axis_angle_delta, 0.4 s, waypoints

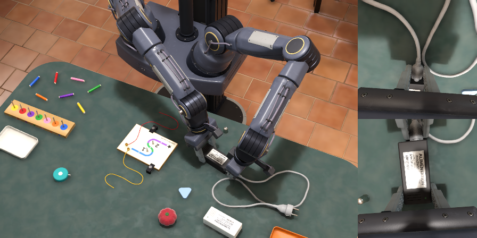R 411 319 18, 4 25 -97, 98 -18 0, 50. L 438 428 20, -5 -26 -96, 98 -17 0, 23. Camera 1314 788 1575, -50 -32 -80, -49 87 -4

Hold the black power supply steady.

right position: 0.1 1.0 -0.1; rotation: 0.83 -0.31 -0.46 0.2; gripper: 4.0
left position: -0.2 -1.4 0.0; rotation: -0.91 0.12 -0.39 1.1; gripper: 0.0
